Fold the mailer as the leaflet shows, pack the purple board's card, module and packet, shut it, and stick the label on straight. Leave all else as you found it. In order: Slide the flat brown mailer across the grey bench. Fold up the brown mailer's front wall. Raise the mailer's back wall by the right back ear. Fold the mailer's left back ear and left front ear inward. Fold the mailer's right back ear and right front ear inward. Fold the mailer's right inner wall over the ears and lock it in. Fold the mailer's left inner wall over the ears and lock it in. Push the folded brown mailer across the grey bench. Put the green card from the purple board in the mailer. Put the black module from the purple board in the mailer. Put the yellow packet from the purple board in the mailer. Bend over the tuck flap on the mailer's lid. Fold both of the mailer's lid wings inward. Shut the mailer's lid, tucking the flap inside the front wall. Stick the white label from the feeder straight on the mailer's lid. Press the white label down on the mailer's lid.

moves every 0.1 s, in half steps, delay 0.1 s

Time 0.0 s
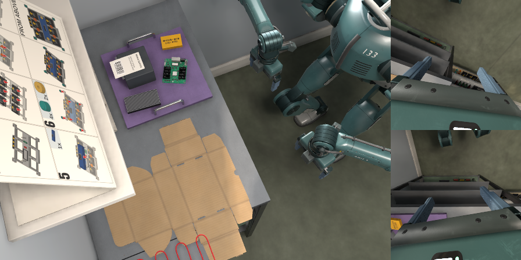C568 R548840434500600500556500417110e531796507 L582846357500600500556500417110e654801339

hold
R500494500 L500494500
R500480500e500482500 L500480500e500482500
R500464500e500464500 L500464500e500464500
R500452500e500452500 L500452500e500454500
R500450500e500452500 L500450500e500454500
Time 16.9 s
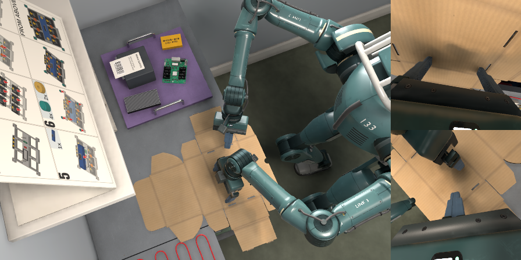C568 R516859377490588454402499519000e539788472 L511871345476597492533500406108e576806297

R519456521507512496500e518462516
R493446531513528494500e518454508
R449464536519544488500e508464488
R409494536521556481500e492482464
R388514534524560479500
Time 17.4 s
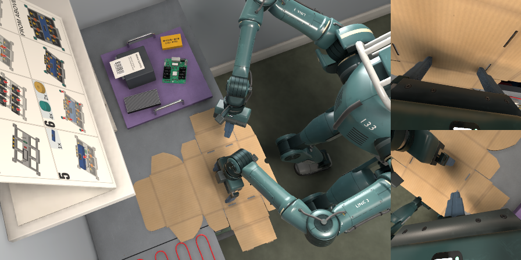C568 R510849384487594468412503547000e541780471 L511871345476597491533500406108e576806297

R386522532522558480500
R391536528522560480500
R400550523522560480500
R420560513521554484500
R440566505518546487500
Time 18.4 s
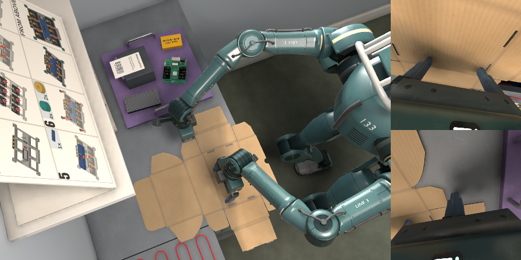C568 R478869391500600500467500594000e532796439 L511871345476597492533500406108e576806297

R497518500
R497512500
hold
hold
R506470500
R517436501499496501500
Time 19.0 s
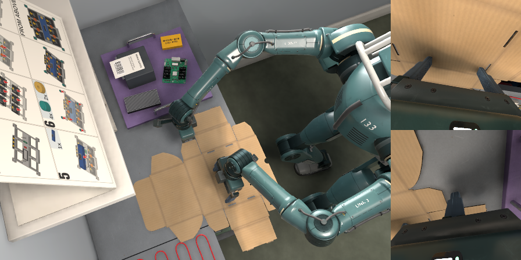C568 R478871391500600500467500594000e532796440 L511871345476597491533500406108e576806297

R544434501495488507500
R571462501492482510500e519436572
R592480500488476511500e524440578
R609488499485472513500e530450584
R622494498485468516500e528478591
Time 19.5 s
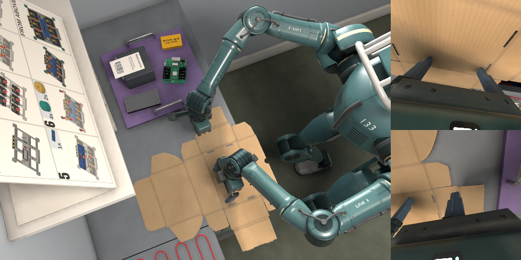C568 R495858391492599493454502589000e538780459 L511871345476597492533500406108e576806297

R629496497485466516500e527492584
R628496495484466518500
R628496495484466518500
R624506494485466516500
R617522486485466516500
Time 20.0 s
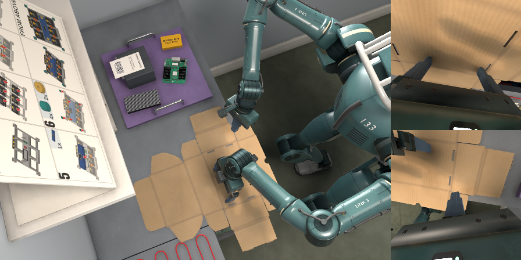C568 R528856391479594475429503570000e544778475 L511871345476597492533500406109e576806297

R603536480486468515500e491514490
R585542477489474512500e479522473
R558536480491482508500e477526472
R527520489494490503500
hold
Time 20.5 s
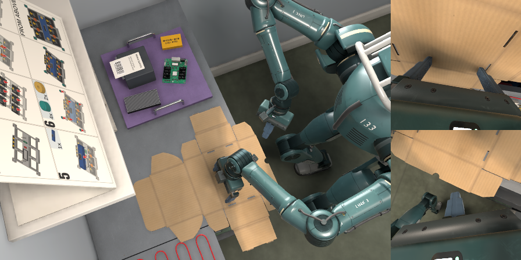C568 R550865386475588460415499553000e541782471 L511871345476597492533500406109e576806297

hold
R494502500500500500500
hold
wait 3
R494502500
hold
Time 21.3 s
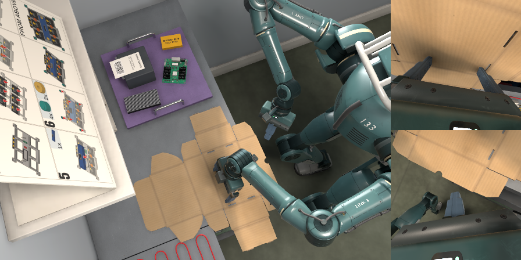C568 R550865386475588460414500552000e541783471 L511871345476597492533500406109e576806297

hold
hold
R493542498491492505500e490570528
R486580496481484509500e495634551
R483598499481486509500e503642551
R480584496487490506500
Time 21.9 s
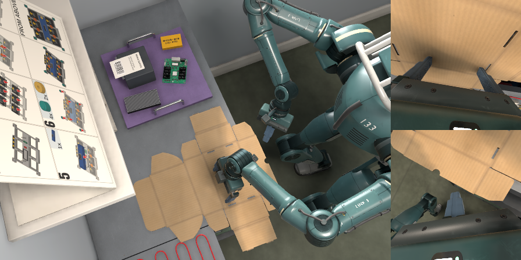C568 R549875386475584451411500546000e540803479 L511871345476597492533500406109e576806297

R476560492493494504500e512576519
R468534488e507544510
R467512490
R472494490501498499500
R487456498503494497500
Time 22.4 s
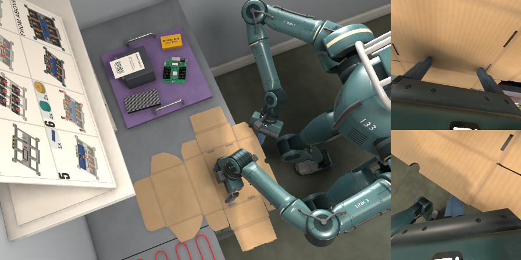C568 R542885383474581447410499543000e541811480 L511871345476597492533500406109e576806297

R498416504504490499500
R489400502507486499500e511406509
R475404499509482498500
R454418491510482496500
R441434486510482496500
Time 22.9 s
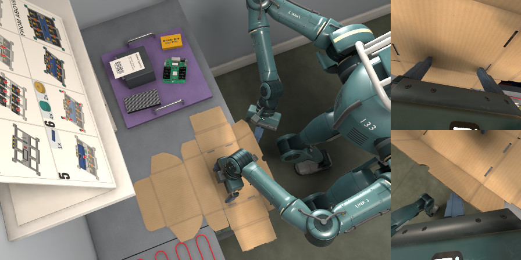C568 R539865384482584449405499532000e543791482 L511871345476597492533500406109e576806297

R433454482509480498500
R429472481509482498500
R427490479504486499500 L504534504
R432506481503490500500
R441520483
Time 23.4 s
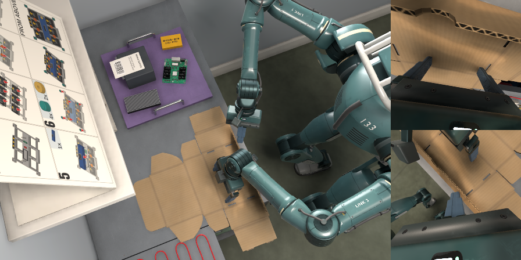C568 R523857379492588453401500517000e541789475 L511871345475597491534500406109e576806297

R453526486501500501500
R469522490
R479514495
hold
R490506498
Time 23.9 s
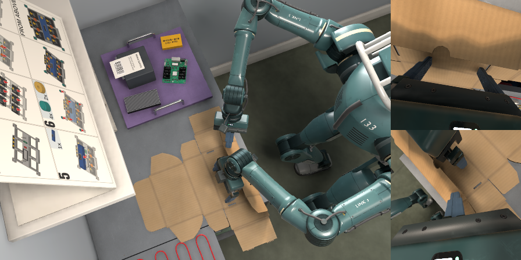C568 R516860377493588454401500515000e539791472 L510871345475596491534500406109e576806297

R506492503e505486506
R518478511500504500500e513474518
R514458522506514497500e518464516
R494448532514528495500e517460509
R449464536520544490500e505468488
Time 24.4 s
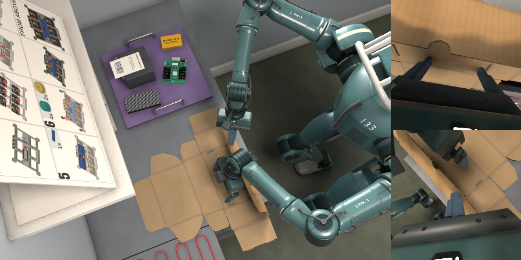C568 R519853380491590457402500522000e541784475 L510871345475597491534500406109e576806297

R408492535523556484500e491480463
R389514533524560479500e480494442
R388522528522560480500
R391536526524562481500
R397548520524562481500
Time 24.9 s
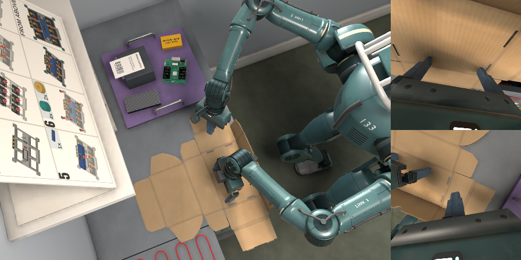C568 R495853388490598480426506567000e537784460 L510871345475597491534500406109e576806297

R419560511521554484500
R440566505518546487500
R457560501515536489500
R467548500510528493500
R480536499506514497500
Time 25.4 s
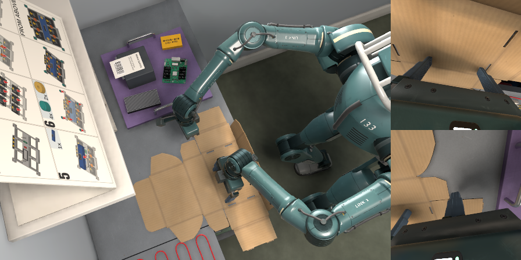C568 R479867390499600499460501592000e532796440 L510871345475597491534500406109e576806297

R492528500
R497522500500500500500
R497518500
R497516500
hold
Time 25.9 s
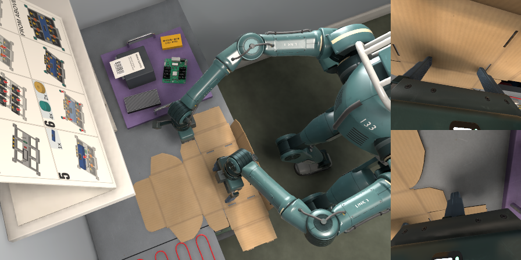C568 R477871390500600500464500593000e532798438 L510871345475596491534500406109e576806298

hold
R503508489
R510504478501498499500
R510502472
R505502482
R499498493
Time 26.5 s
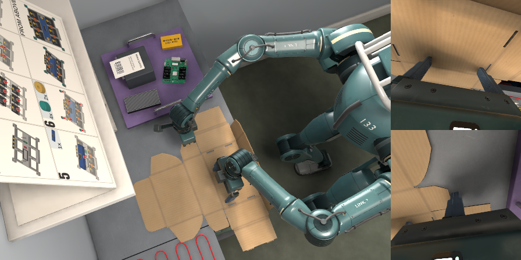C568 R479871386500600501463500593000e532798436 L510871345475597491534500406109e576806297

R499492496
R499486496
R499482493
R500478492
R502476487
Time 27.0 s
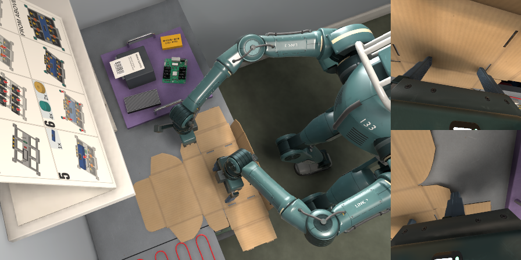C568 R479868386500600501464499593000e532796436 L510871345475597491534500406109e576806297

R504476480
R506478473
R510484464
R512492460
R510502464
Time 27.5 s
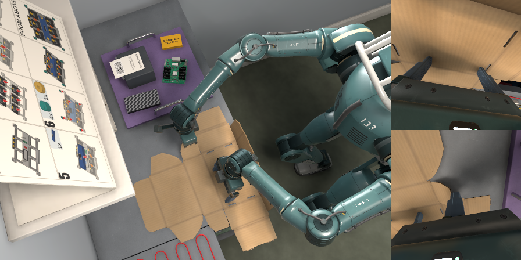C568 R481861382500600502464498593000e533793433 L510871345475596491534500406109e576806297

R505512476493498498500
R497520500476498489500
R481510530457500482534
R475504544442500477500
R477500537436500474500
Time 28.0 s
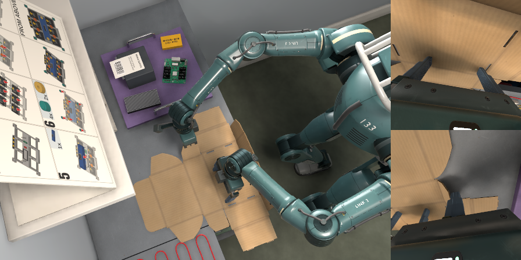C568 R480862383508598481464521591006e532799444 L510871345475597491534500406109e576806297

R482496519439500477500
R490494498447500480500
R496494487457500482500
R499496487467500487500
R499500490481500493500
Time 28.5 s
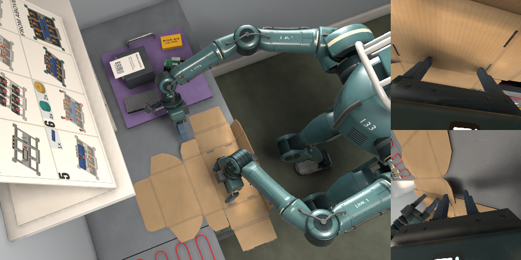C568 R477860386523577440472564572034e532809451 L510871345475597491534500406109e576806297

R497502497
hold
R497504500501500499500
hold
hold
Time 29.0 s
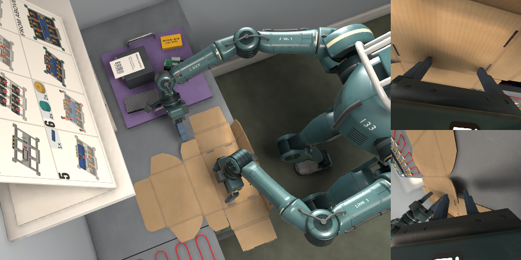C568 R477860385525571434474571566034e532812450 L510871345475597491534500406109e576806297

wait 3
R499504499
hold
hold
R497504500
hold
R499512493
R504526483
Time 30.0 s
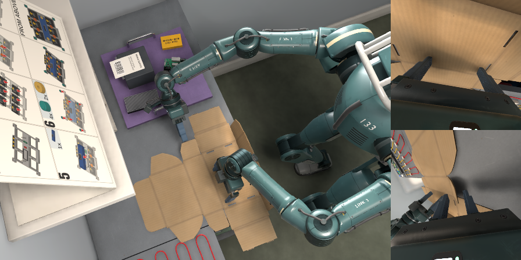C568 R478860385525571434474570566034e532812450 L510871345475597491534500406109e576806297

R508532474500500500494
R510524467
R512516462500500500488
R512514462
R509510471499500499478e499496487
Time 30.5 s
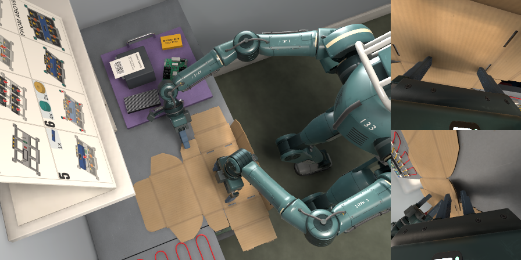C568 R481865377525571434473570566022e532814448 L510871345475597491534500406109e576806297

R504506486e499494496
hold
R497504500501500499500
hold
hold
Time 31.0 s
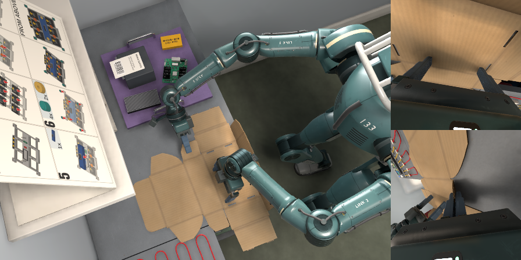C568 R482865374525570434474571566002e532814447 L510871345475597491534500406109e576806297

R499504501498498507500
R503498503495494518500
R507494505490492531500
R511490506487488542500
R517488509482484549500
